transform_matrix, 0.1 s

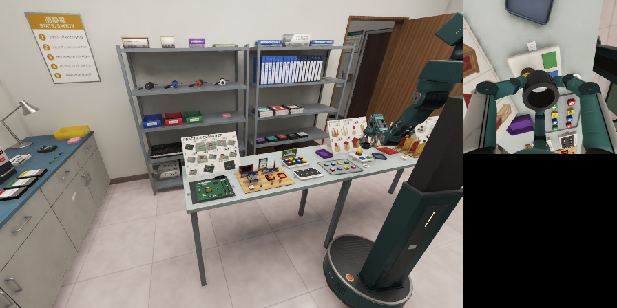R 522 -164 126, -11 7 -99, -83 54 13, 50, tips 0 -33 151, 28 16 152, -29 17 152. Base. Camera -782 1083 810, 88 -9 -46, -11 -99 -2
matrix: -0.548 -0.829 -0.112 0.522 -0.836 0.543 0.074 -0.164 0.000 0.134 -0.991 0.126; gripper: 0.050; thumb: 0.000 -0.033 0.151; index: 0.028 0.016 0.152; middle: -0.029 0.017 0.152
base: 0.000 0.000 0.000

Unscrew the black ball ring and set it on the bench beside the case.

matrix: -0.644 -0.758 -0.103 0.482 -0.765 0.638 0.090 -0.196 -0.003 0.137 -0.991 0.114; gripper: 0.035; thumb: 0.000 -0.007 0.140; index: -0.007 -0.003 0.132; middle: 0.005 0.000 0.133
